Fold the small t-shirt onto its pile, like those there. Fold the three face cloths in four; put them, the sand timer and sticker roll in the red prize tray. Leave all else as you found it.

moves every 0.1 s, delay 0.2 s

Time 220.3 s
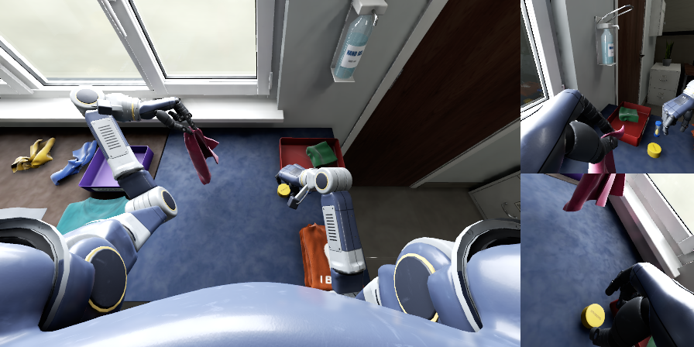C560 R522652328500600500435500576034t515513625i515580625m506543575r490540566l479539560e551628239 L447603355565572475436534431000t514462624i517449626m507455563r490457556l478458551e430613295 E500560

hold
hold
hold
hold
hold
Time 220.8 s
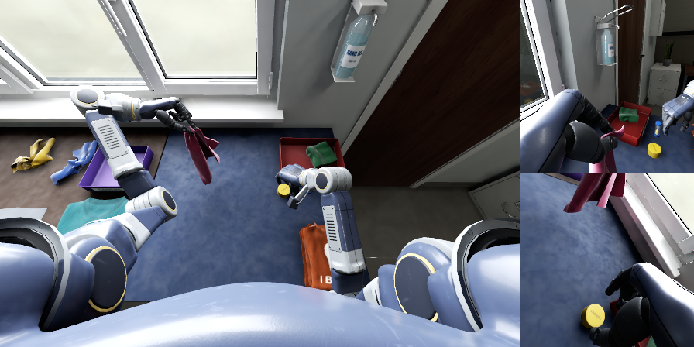C560 R522652328500600500435500576034t515513625i515580625m506543575r490540566l479539560e551628239 L447603355565572475436534431000t514462624i517449626m507455563r490457556l478458551e430613295 E500560

hold
hold
hold
hold
hold
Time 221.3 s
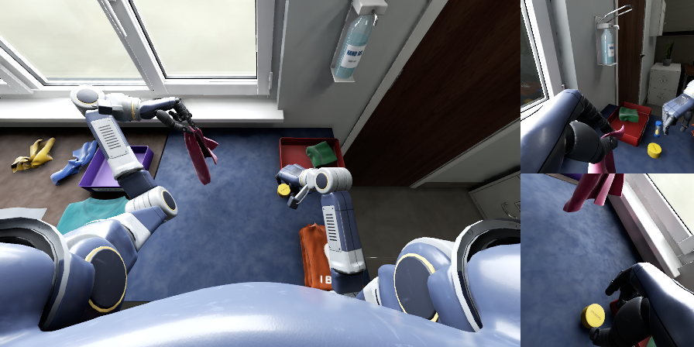C560 R522652328500600500435500576034t515513625i515580625m506543575r490540566l479539560e551628239 L447603355565572476436534431000t514462624i517449626m507455563r490457556l478458551e430613295 E500560

hold
hold
hold
hold
hold
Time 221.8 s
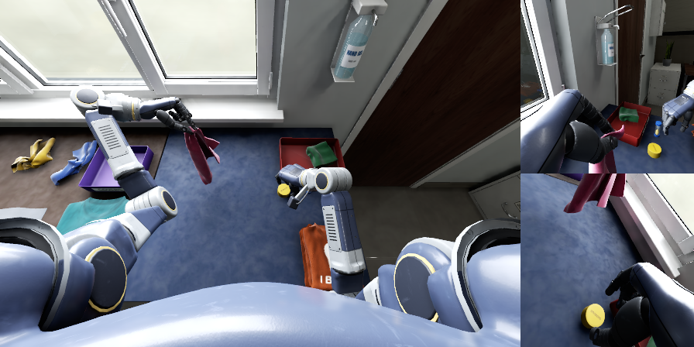C560 R522652328500600500435500576034t515513625i515580625m506543575r490540566l479539560e551628239 L447603355565572476436534431000t514462624i517449626m507455563r490457556l478458551e430613295 E500560

hold
hold
Li510543470
hold
hold
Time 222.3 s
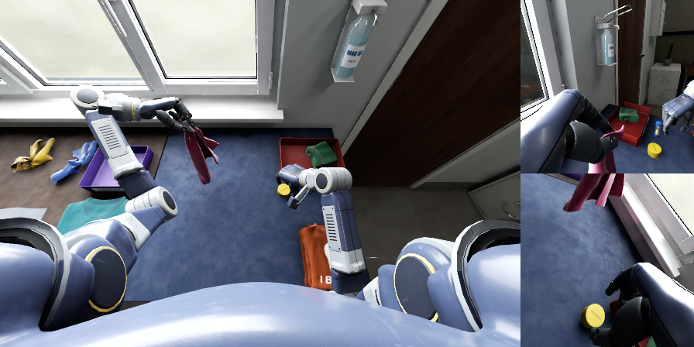C560 R522652328500600500435500576034t515513625i515580625m506543575r490540566l479539560e551628239 L447603355565572476436534431000t514462624i517449626m507455563r490457556l478458551e430613295 E500560

hold
hold
hold
hold
hold
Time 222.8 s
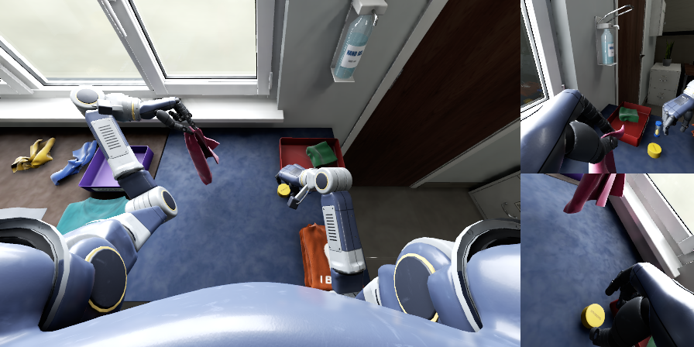C560 R522652328500600500435500576034t515513625i515580625m506543575r490540566l479539560e551628239 L447603355565572476436534431000t514462624i517449626m507455563r490457556l478458551e430613295 E500560

hold
hold
hold
hold
hold
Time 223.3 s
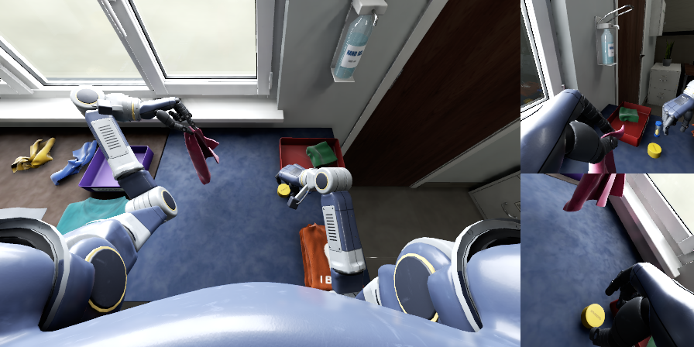C560 R522652328500600500435500576034t515513625i515580625m506543575r490540566l479539560e551628239 L447603355565572476436534431000t514462624i517449626m507455563r490457556l478458551e430613295 E500560

hold
hold
hold
hold
hold
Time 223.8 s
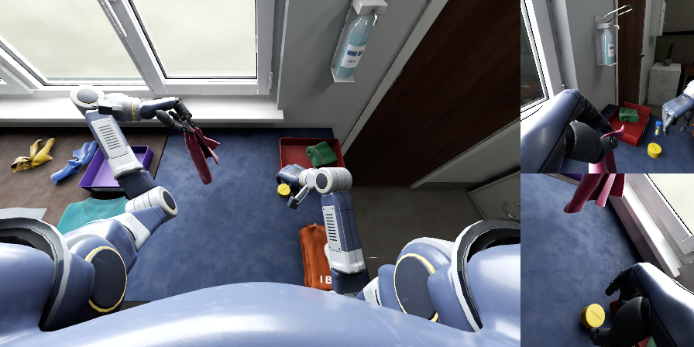C560 R522652328500600500435500576034t515513625i515580625m506543575r490540566l479539560e551628239 L447603355565572476436534431000t514462624i517449626m507455563r490457556l478458551e430613295 E500560

hold
hold
hold
hold
hold
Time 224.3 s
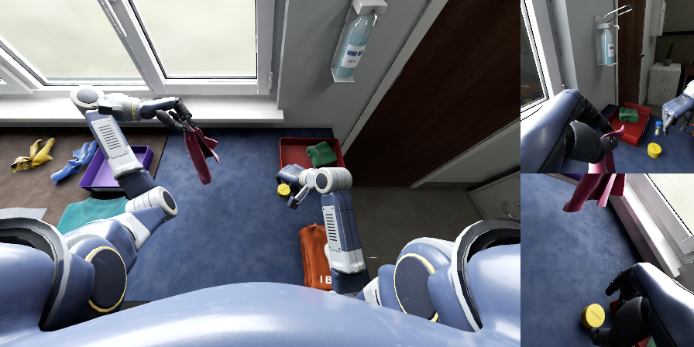C560 R522652328500600500435500576034t515513625i515580625m506543575r490540566l479539560e551628239 L447603355565572476436534431000t514462624i517449626m507455563r490457556l478458551e430613295 E500560

hold
hold
hold
hold
R500500499500501501500 L501499499501501500500
R500500500499502503500 L501499498501502500500
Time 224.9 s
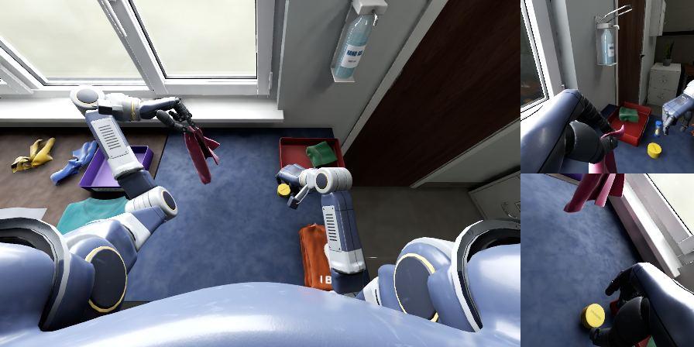C560 R522652328500600500435500576034t515513625i515580625m506543575r490540566l479539560e551628239 L447603355565572476436534431000t514462624i517449626m507455563r490457556l478458551e430613295 E500560

R500500500498502505500 L501500496502504500500e493499499
R500500501497503506500 L500500496502505499500e489499497
R499500501497504507500 L500500495503506499500e489498498
R498500502497504509500 L501500494504508500500i510543470e488497499
R498500502496504510500 L501500494504508500500e487496499
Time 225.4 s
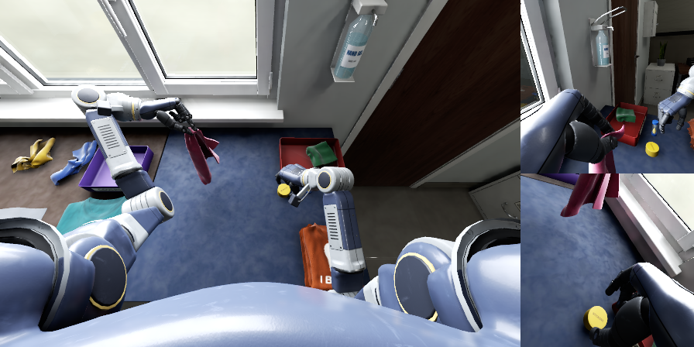C560 R522652328494600497438499578034t515513625i515580625m506543575r490540566l479539560e551628240 L447603354564573474433536436000t514462624i517449626m507455563r490457556l478458551e428613294 E500560

R498501502496505509500 L501500494503508499500e487496499
R498501502496505509500 L501500494503508499500e487496499
R498501501496505510500 L500500494503508499500e487495499
R499500501497505510500 L501500494504508500500e487494499
R499501501497505509500 L501501494504508500500e487494499
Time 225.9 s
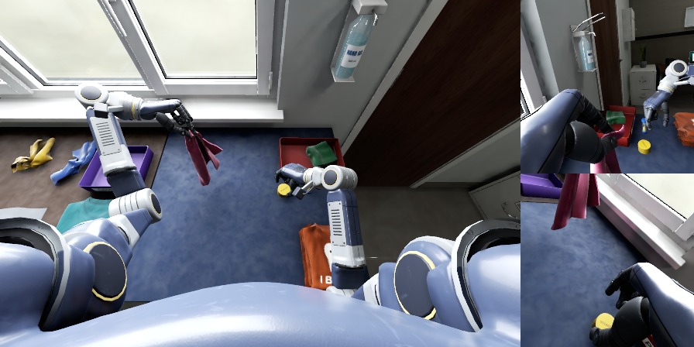C560 R520652330476597491446495584034t515513625i515580625m506543575r490540566l479539560e550628241 L447604351560574469424540449000t514462624i517448626m507455563r490457556l478458551e421611293 E500560

R498501502496504509500 L501500494504508499500e488494500
R498501502496504509500 L501500494503508499500e488493500
R498501502496505510500 L501500494503508500500e488492500
R498501501496505510500 L500500494504508500500e488492500
R498501501496505509500 L501500494504508499500e488492501
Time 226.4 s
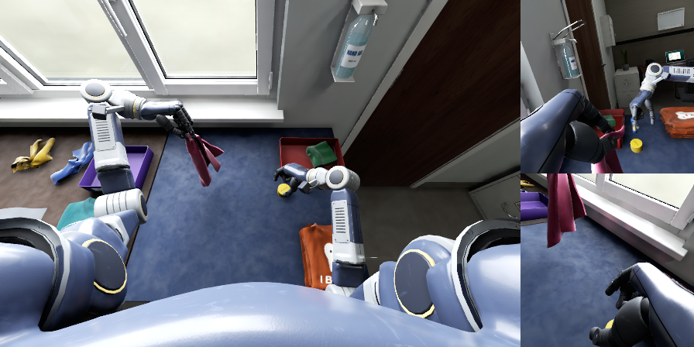C560 R518653331459590487454492589034t515513625i515580625m506543575r490540566l479539560e550628241 L447605349556575465418544464000t514462624i517448626m507455563r490457556l478458551e415608292 E500560

R498501501497505509500 L501500494503508499500e488491501
R498502501497504509500 L501500494503508500500e489490501
R499501501496504509500 L501500494504508500500e489490501
R499501502496505510500 L501500494504508499500e490490502
R498501502496505510500 L501500494503508499500e490490502
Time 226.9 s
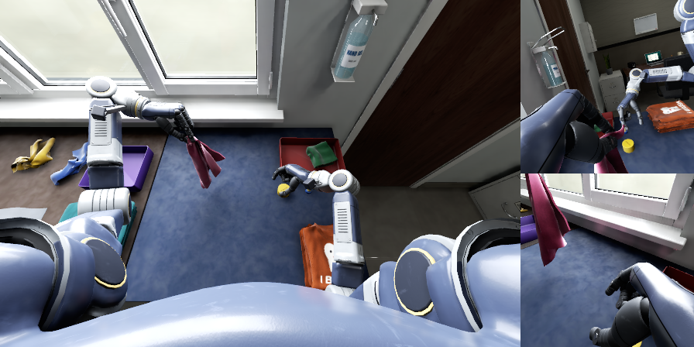C560 R516653332442580485464491593034t515513625i515580625m506543575r490540566l479539560e549628241 L447605346551578462414546480000t514462624i517448626m507455563r490457556l478458551e408604292 E500560

R498502501496505509500 L501500494504508500500e490489502
R498502501496505509500 L501500494504508500500e491489502
R498501501497505510500 L501500493503508499500e491488502
R498501501497505510500 L501500493503508499500e491488503
R498502501496504509500 L501500494504508500500e491487503
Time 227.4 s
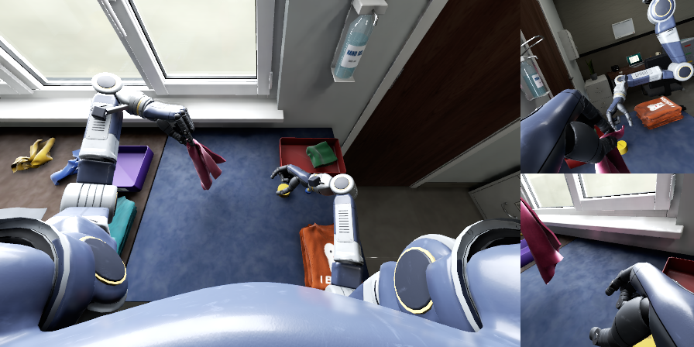C560 R514654333427567485474493596034t515513625i515580625m506543575r490540566l479539560e549628240 L447606343545580461412548497000t514461624i517448626m507455563r490457556l478458551e402598292 E500560

R497502501496504509500 L501500494504508500500e492486504
R497501501496505509500 L501500494503508500500e493486504
R498502500496505509500 L501500494503508499500e494487504
R498502500497504508500 L501500494503507499500e495489503
R499501500498503507500 L501500495503505500500e496491503
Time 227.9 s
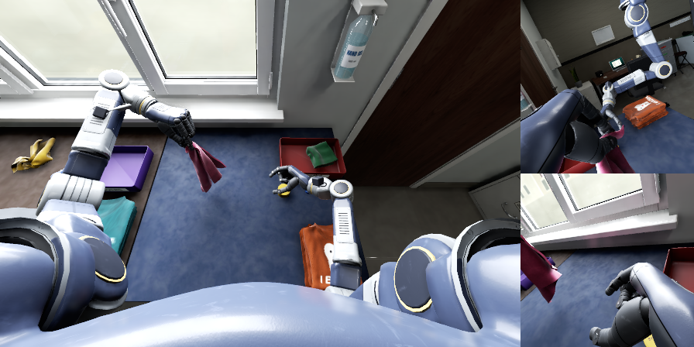C560 R512654335415552488484497599034t515513625i515580625m506543575r490540566l479539560e548628239 L447606340540582459413548513000t514461624i517448626m507455563r490457556l478458551e398591294 E500560

R499501500498502505500 L501500496502504500500e497492503
R500500500498502503500 L501499497501503500500e498494503
R500499500499501502500
hold
hold
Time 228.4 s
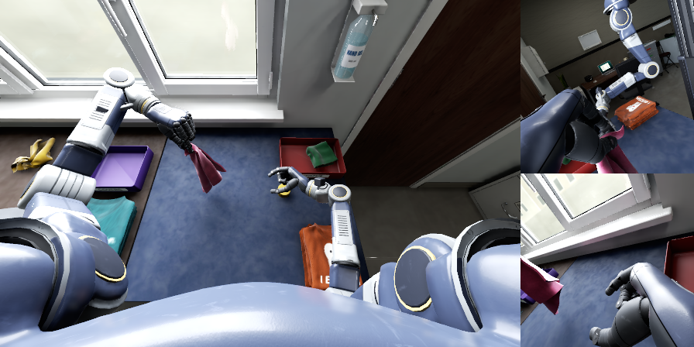C560 R510654335410542490489500599034t515513625i515580625m506543575r490540566l479539560e548628238 L447607338537584459416548523000t514461624i517448626m507455563r490457556l478458551e395586295 E500560

R501500499
hold
hold
hold
hold
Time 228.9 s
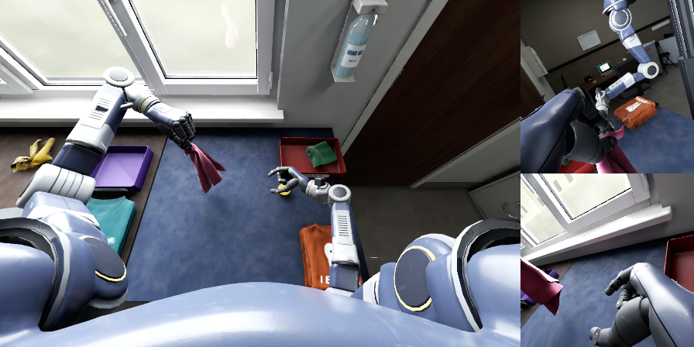C560 R510654335409541490490500599034t515513625i515580625m506543575r490540566l479539560e548628239 L447606338536584459416548523000t514461624i517448626m507455563r490457556l478458551e395586295 E500560

hold
hold
hold
hold
hold
hold
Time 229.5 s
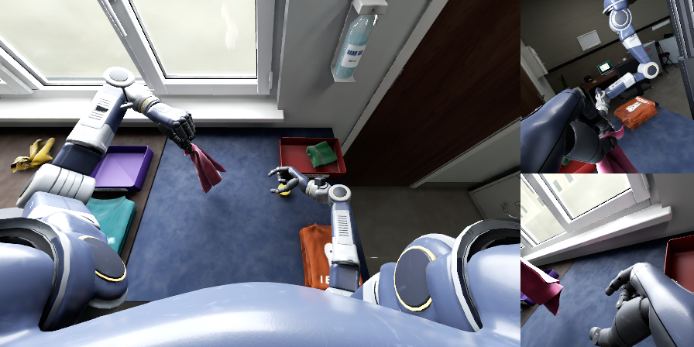C560 R510654336409541490490500599034t515513625i515580625m506543575r490540566l479539560e548628239 L447606338536584459416548523000t514461624i517448626m507455563r490457556l478458551e395586295 E500560

hold
hold
R498496499500501500500t500506500i500496500
R495492499500503500500t500512500i500488500
R491487499501504500500t501512498i501490499m500500499l500500499
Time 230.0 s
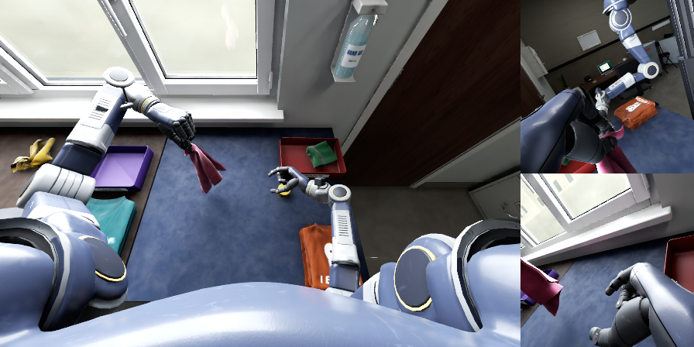C560 R510654336409541491490500599033t515513625i515580625m506543575r490540566l479539560e548628239 L447606338536584459416548523000t514461624i517448626m507455563r490457556l478458551e395586295 E500560

R488484499501505500500t500502500i500499500m501500500l500499500
R483482500500507500500t500501500i500498500 Li510543470
R479480501500509500500t501515497i501484497m500500498r500500499l500500499
R477480502500510500500t500501500i499498500m500501500r500500501l501500500
R475483502500510500500t501509498i501493498r500500499l501501499
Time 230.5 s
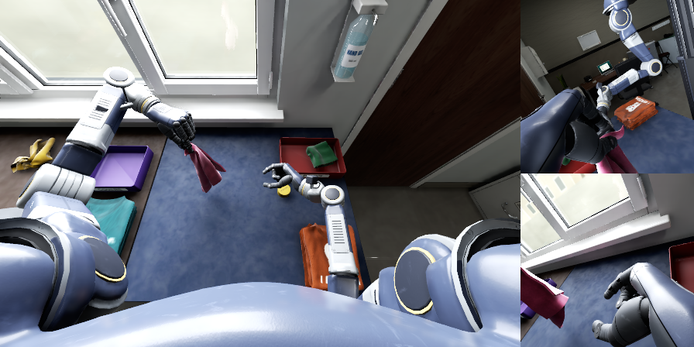C560 R503646336409541500500500600020t515522624i516571625m507543574r490540566l478539560e547627233 L447606338536584459416548523000t514461624i517448626m507455563r490457556l478458551e395586295 E500560

R474486503500511500500t499494502i499506502m500500501r500500501l500500501e498496492
R474489503500511500500
R475493503500511501500
R474496504501510501500t500498500
R473499505501508500500
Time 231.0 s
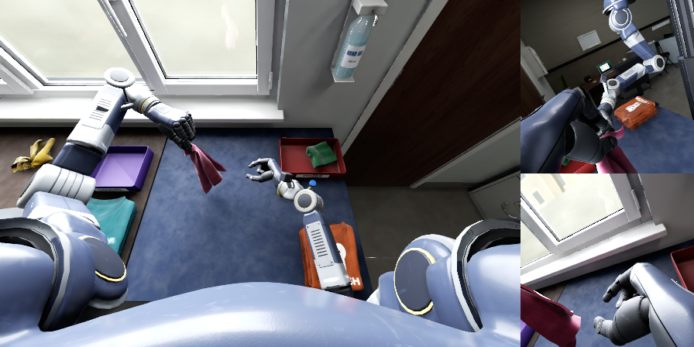C560 R489639339411542518520500598014t515527624i515567625m506544574r490540566l478539560e546625228 L447607338536584459416548523000t514461624i517448626m507455563r490457556l478458551e395586295 E500560

R473504506501505500500
R474509507
R476513507
R479512506
R482509505
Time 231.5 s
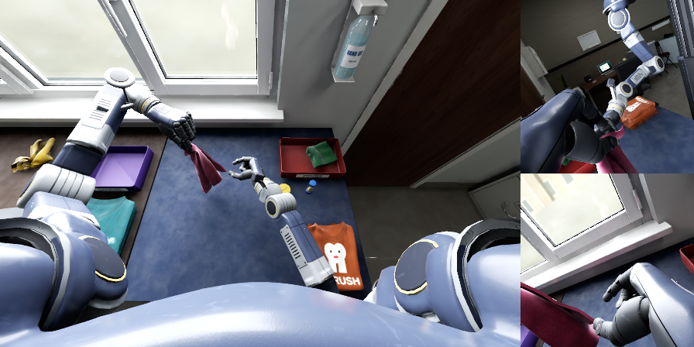C560 R474641343413541527529499596015t515526624i515568626m506543574r490540566l478539560e544626232 L447607338536584459416548523000t514461624i517448626m507455563r490457556l478458551e395586295 E500560

R487507503
R491505501
hold
R500500499
hold
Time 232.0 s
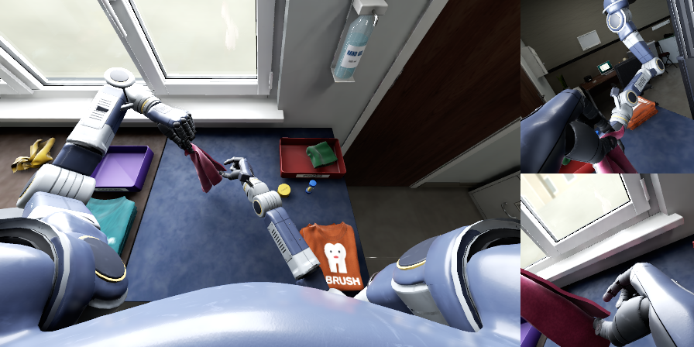C560 R466646346413541527529499596015t515525624i515568626m506543574r490540566l478539560e539627237 L447607338536584459416548523000t514461624i517448626m507455563r490457556l478458551e395586295 E500560

hold
hold
hold
hold
hold
hold
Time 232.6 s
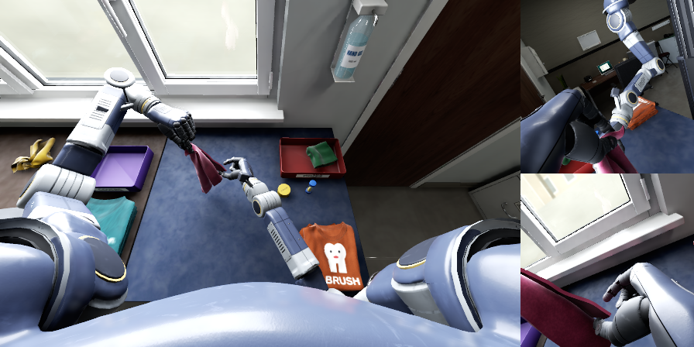C560 R466646346413541527529499596015t515525624i515568626m506543574r490540566l478539560e538626237 L447607338537584459416548523000t514461624i517448626m507455563r490457556l478458551e395586295 E500560

Rt500501500i500498500
R501498499499500500500t500505500i500494500
hold
R502499498i500494500
R501499498500500501500t500504500i500494500
Ri501494500
Rt500504500i501494500
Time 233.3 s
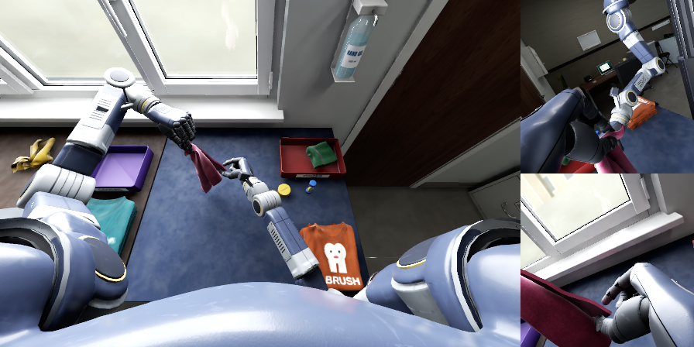C560 R466645346413541527529500596007t515530624i515561626m506543574r490540566l478539560e538626237 L447607338537584459416548523000t514461624i517448626m507455563r490457556l478458551e395586295 E500560

Rt500504500i501494500
Rt500504500i501494499
R503499498500500499500t500504500 L501500498
R506497496500499498500t500504500i501494498 L501501497501501500500i510543470
R510495494499498496500t500505500 L501502496502501501500e496496498
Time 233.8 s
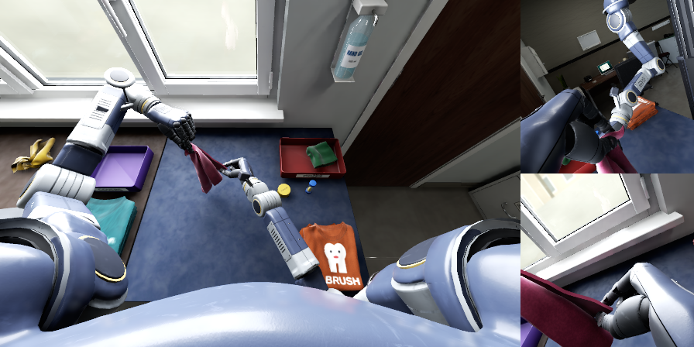C560 R466645346413541527530501596000t515535624i517553626m506543574r490540566l478539560e538626237 L447607338536584459416548523000t514461624i517448626m507455563r490457556l478458551e395586295 E500560

R514494493499498494500t500506500 L501503494502500502500e493494496
R517493492499497492500t500507500 L500504492503500502500e492495494
R520491489498496490500t501515495i502486495m500500499r500500499l501500499 L500506491503501502500e493497493
R521489488497496489500t504531485i506469485m500500497r500500497l501500497 L500507490503501502500e493498492
R521489488497495489500t506544473i509456471 L500508490504501502500e492498491
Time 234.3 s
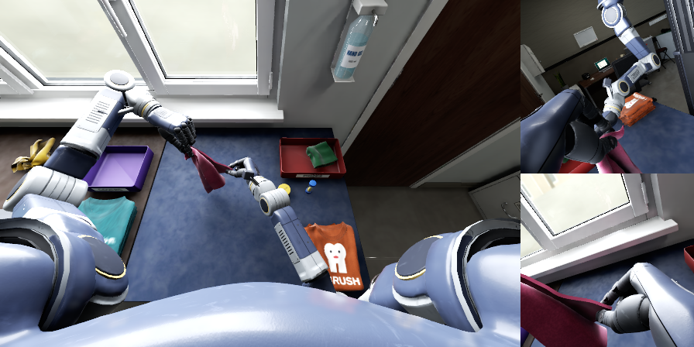C560 R472643343417551522526499597000t515538626i517554626m506543574r490540566l478539560e541627235 L447609336534586462415545526000t514461624i517448626m507455563r490457556l478458551e393585292 E500560

R520489488498495489500t507545472i510457471m500500497r500500497 L500508490504501502500e493498491
R518488487498495489500m500500497r500500497l501500497 L500507490503500503500
R516488487497496489500m500500497 L500507489503500503500
R514488488498496488500t507546472i510458470m500500497r500500497 L500508489503501503500
R513487488498495488500m500500497r500500497l500500498 L500507490503501503500
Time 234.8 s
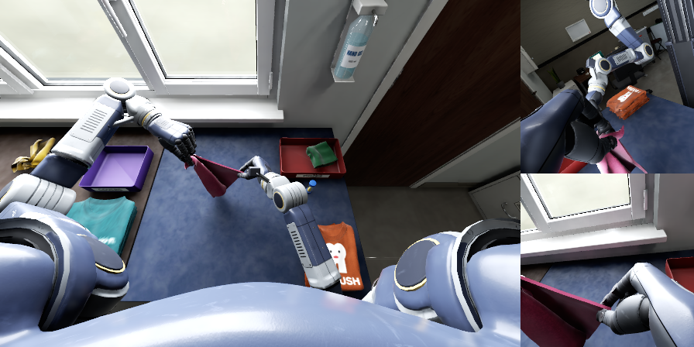C560 R483637336428568513517499598000t514538625i517551625m506543569r490540562l479539556e543626232 L446614331529590467413539529000t514461624i517448626m507455563r490457556l478458551e389584287 E500560

R511487487498495488500m500500497l500500498 L500507490504501503500
R511487487499495489500m500500497r500501497l500501498 L501507490504501503500
R510486487499495489500m500500497l500501498 L501506490503501503500
R508486486499495488500m500501498 L500506489503501503500
R508486487499496488500r499501499l500501499 L500507489503500503500
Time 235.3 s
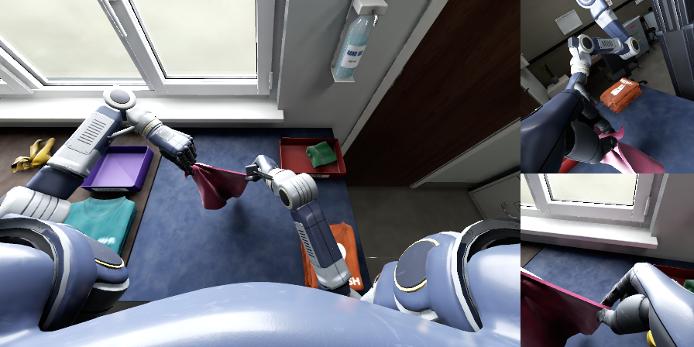C560 R490631329444583506509499600000t514538625i517551626m506544565r490541558l479540553e547628238 L446618326524593472412533533000t514461624i517448626m507455563r490457556l478458551e387587282 E500560

R507487487499496489500m500501499 L500507491503500503500e496500492
R506489489499496491500r499501499l500501499 L500505492502501503500
R504491491499496493500r500501499l500501499e519493540 L501504493502501502500
R502492493499497494500e513493532 L501503494501500502500
R501495495r500501499e506495521 L500501495501500501500
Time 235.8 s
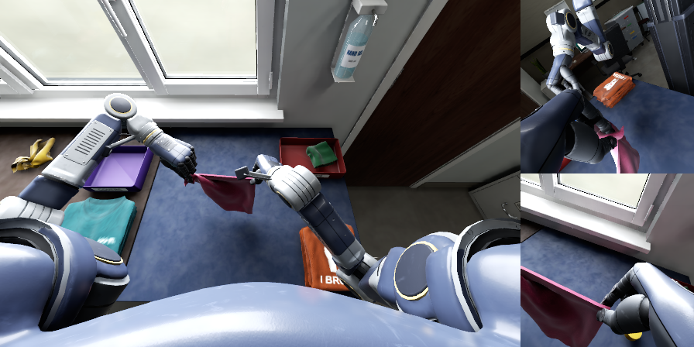C560 R494625323461592501502499600000t514538625i517551626m506545563r490542556l478541551e562628258 L445622322518595476410526536000t514461624i517448626m507455563r490457556l478458551e385587277 E500560

R501497497500499498500e502498509 L500500497
Re501499504
R501499499500500500500
hold
hold
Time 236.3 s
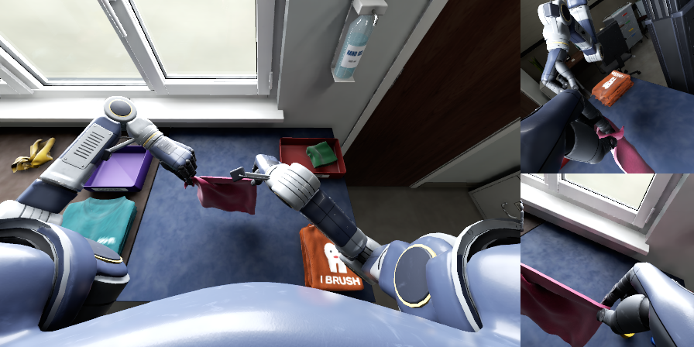C560 R494623322466594500499500600000t514538625i517551626m506545563r490543556l478542551e565626268 L445623321518596478410525536000t514461624i517448626m507455563r490457556l478458551e385588275 E500560

hold
hold
hold
hold
Rt507545473
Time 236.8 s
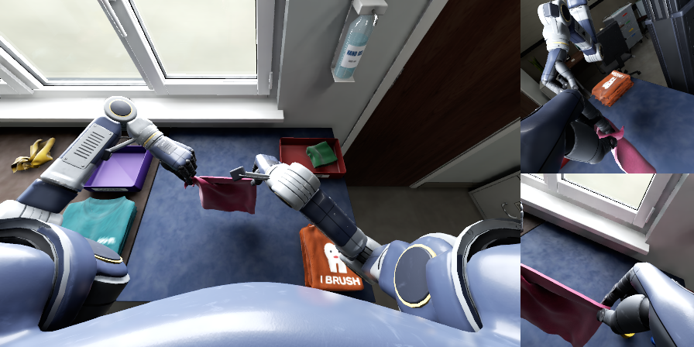C560 R494623322466594500500500600000t514538625i517551626m506545563r490543556l478542551e565626268 L445623320518596478410525536000t514461624i517448626m507455563r490457556l478458551e385588276 E500560

Li510543470
hold
hold
hold
hold
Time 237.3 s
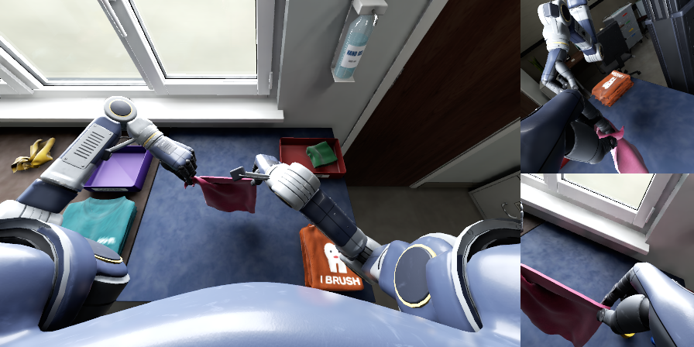C560 R494623322466594500500500600000t514538625i517551626m506545563r490543556l478542551e565626268 L445623321518596478410525536000t514461624i517448626m507455563r490457556l478458551e385588275 E500560

hold
hold
hold
hold
hold
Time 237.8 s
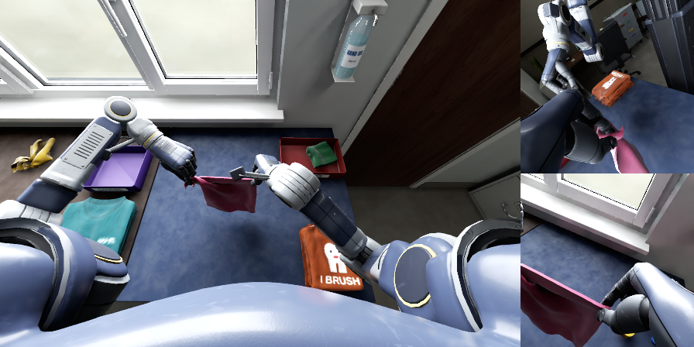C560 R494623322466594500500500600000t514538625i517551626m506545563r490543556l478542551e565626268 L445623321518596478410525536000t514461624i517448626m507455563r490457556l478458551e385588276 E500560

hold
hold
hold
hold
hold
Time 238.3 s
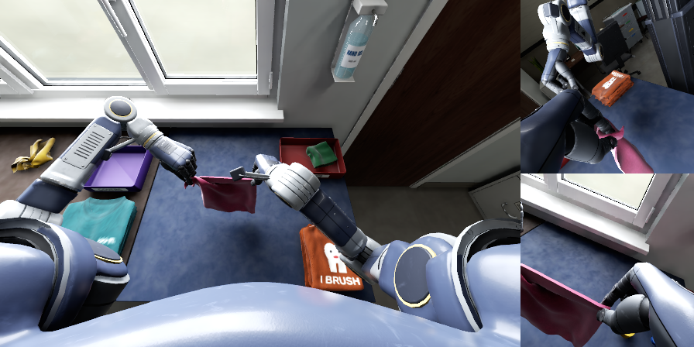C560 R494623322466594500500500600000t514538625i517551626m506545563r490543556l478542551e565626268 L445623321518596478410525536000t514461624i517448626m507455563r490457556l478458551e385588276 E500560

hold
hold
hold
hold
R502502495 L501500495501500501500
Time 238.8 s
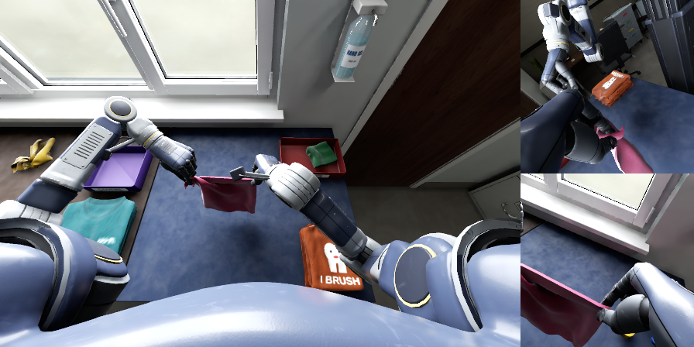C560 R494623322466594500500500600000t514538625i517551626m506545563r490543556l478542551e565626268 L445623320518596478410525536000t514461624i517448626m507455563r490457556l478458551e385588276 E500560

R503504491 L501500490503500502500
R503506487 L500502484504499502500
R502508486 L500504481505499502500
R501510488500500501500e452502428 L500506484506499503500i510543470
R501512491e445493425 L500507487506499503500
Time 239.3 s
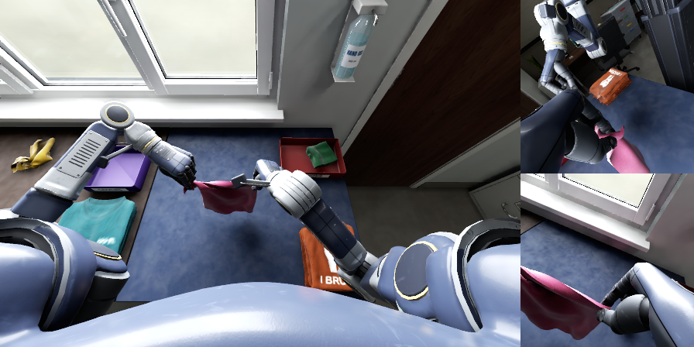C560 R495625318466594500499500600000t514538625i517551626m506545563r490543556l478542551e562628259 L445624316515597482409521536000t514461624i517448626m507455563r490457556l478458551e384589271 E500560

R502515492e463488445 L500507489506499502500
R503518498 L501511493506499503500
R503522506 L502516497506499503500e501504489
R503522513 L502520502504500502500e502504495
R502519517i510457470 L501523509502500501500e504506503
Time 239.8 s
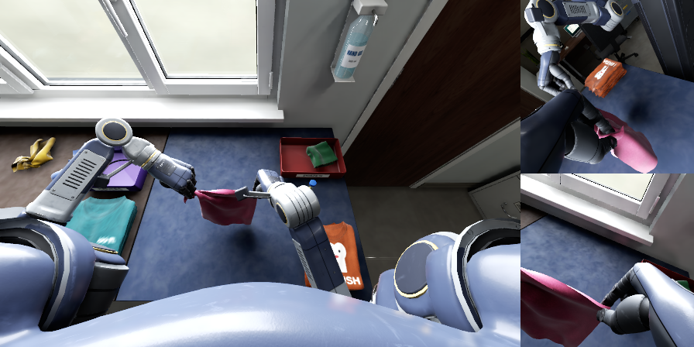C560 R495633316465594500499500600000t514539625i517551626m506545563r490543556l478542551e543625229 L445629312510599494408512537000t514461624i517448626m507455563r490457556l478458551e383592262 E500560

R501515521 L501522516
R500511523 L501518522
R501510524 L500514525
R502511524 L501511526
R502513522 L501512525
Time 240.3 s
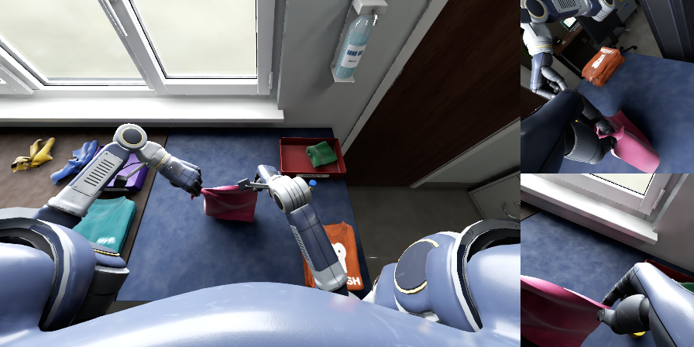C560 R495642327465594500499500600000t514539625i517552626m506545563r490543556l478542551e547627236 L444641320509599496408510537000t514461624i517448626m507455563r490457556l478458551e386595265 E500560

R501515520 L501514524e507498523
R500515520 L501516523e508498522
R501516520 L500517522e510499521
R502516520 L500518522e511500521
R501516520 L501518522
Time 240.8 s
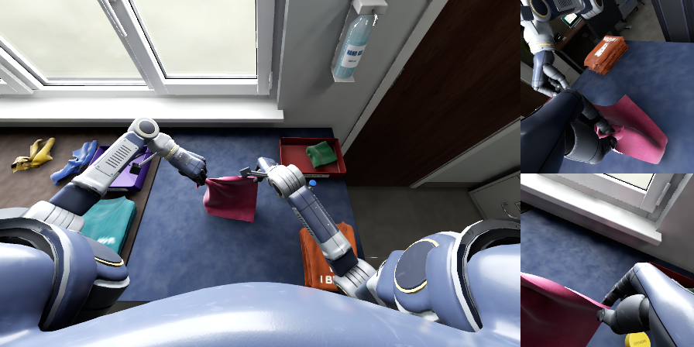C560 R495651339465594500499500600000t514539625i517552626m506545563r490543556l478542551e559629253 L444649333509599496408510537000t514461624i517448626m507455563r490457556l478458551e390595277 E500560

R501515521 L501517523
R501514521 L501516523
R501512520 L500514522
R501510517e507493522 L500511518
R501507512 L501508514
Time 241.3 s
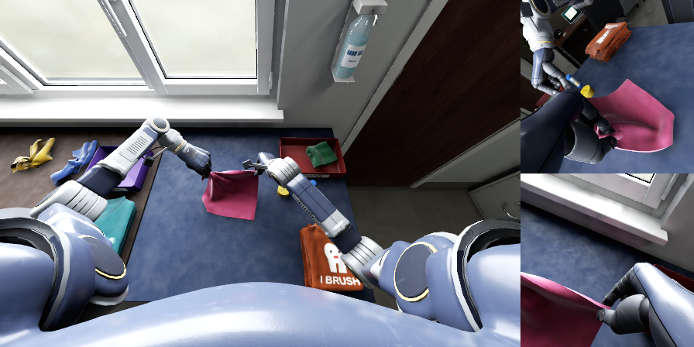C560 R495660351465594499499500600000t514539625i517552626m506545563r490543556l478542551e566626265 L444659346509599495408510537000t514461624i517448626m507455563r490457556l478458551e397595289 E500560

R501505508 L501505510
R500503504 L500503505
R500501501i510457470
Li510543470
L501499499
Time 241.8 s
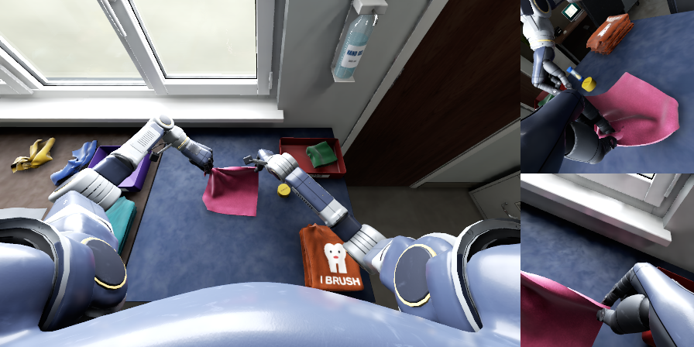C560 R495663356465594500499500600000t514539625i517552626m506545563r490543556l478542551e568624272 L444663353509599496408510537000t514461624i517448626m507455563r490457556l478458551e403594296 E500560

L501499499
hold
R501499500 L500499500501499500500
R501499502 L500499502501498500500
R501500504 L500500504501496500500
R501500506 L500500506501495500500
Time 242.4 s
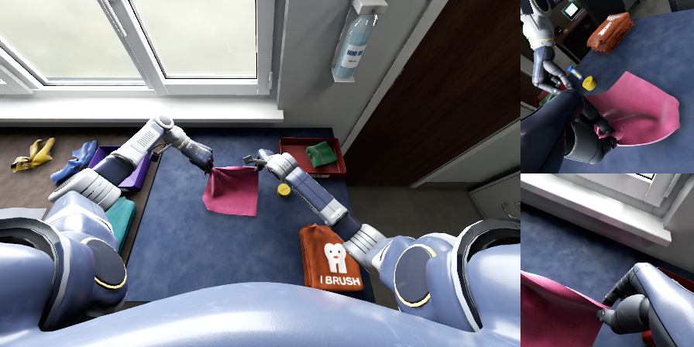C560 R495663357465594500500500600000t514539625i517552626m506545563r490543556l478542551e568624273 L444663353509600497407510536000t514461624i517448626m507455563r490457556l478458551e403594296 E500560

R501500508 L500500508501494500500
R501500510500500499500 L500500510502493500500
R501500510 L500500511502492500500
R501499510 L499500511502492500500
R501499511 L500500510503492500500e499498503
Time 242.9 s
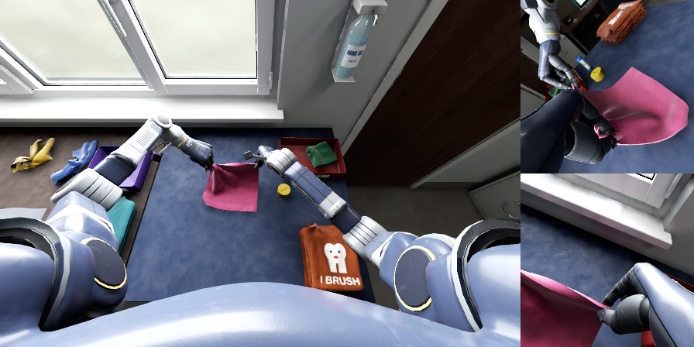C560 R495663361466594499499500600000t514539625i517552626m506545563r490543556l478542551e568622278 L444663358510600500404510526000t514461624i517448626m507455563r490457556l478458551e403595296 E500560

R501500510 L500501510503492500500
R501500510 L499500511502492500500
R501500510 L499500510502492500500
R502499511 L500500511503492500500
R502499510 L500500510502493500500
